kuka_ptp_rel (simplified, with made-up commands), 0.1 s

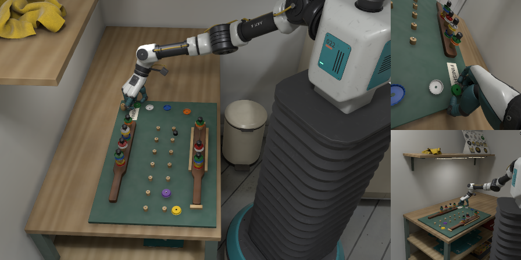R joints 22 47 44 78 -59 -64, 421 -594 7, 1 1 -100, 95 32 1, 25, tips 17 19 106, 17 74 107, 6 44 74, -10 41 66, -21 39 60. Torso joints 441. Base. Camera 837 522 1048, -37 -60 -71, -85 53 0

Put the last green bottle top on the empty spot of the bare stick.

GRIP(17.9)
